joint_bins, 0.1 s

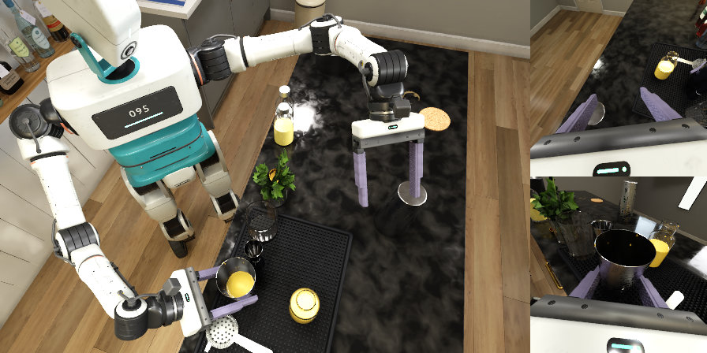R joints 56 8 -31 63 -97 79 -58, 591 59 51, 4 86 -50, 100 -4 0, 74. L joints 112 68 -89 83 -84 71 0, 608 411 222, 63 -19 -75, -29 -96 0, 102. Torso joints 405. Camera 777 64 834, -47 19 -86, 45 89 -5

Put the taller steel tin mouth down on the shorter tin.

128 128 128 128 128 128 128 112 129 133 130 124 127 132 124 203 128
